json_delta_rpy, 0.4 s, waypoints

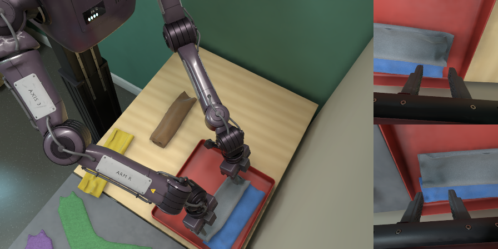R 641 -155 890, 32 5 -95, -10 99 1, 43. L 621 45 890, 33 4 -94, -10 99 1, 43. Base. Camera 722 -386 1957, -30 38 -88, 76 64 2

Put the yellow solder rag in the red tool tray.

{"right": {"position": {"x": -123.0, "y": -35.2, "z": 20.4}, "rotation": {"roll": -1.7, "pitch": 5.3, "yaw": 3.3}}, "left": {"position": {"x": -134.7, "y": -39.0, "z": 21.2}, "rotation": {"roll": -1.1, "pitch": 5.6, "yaw": 3.4}}, "base": {"forward": -0.1, "left": 0.2, "turn_left": 0.0}}
